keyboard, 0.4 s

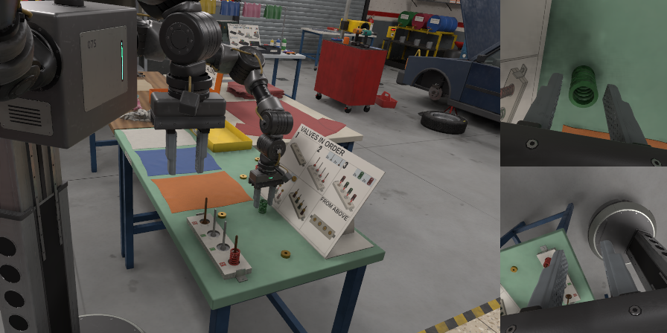R -78 285 612, 0 100 0, -93 0 -36, 36. L 117 661 1185, 0 100 0, -87 0 -50, 44. Base. Camera 697, 4 41 91, 99 -11 0

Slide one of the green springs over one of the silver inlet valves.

L> f1 x40
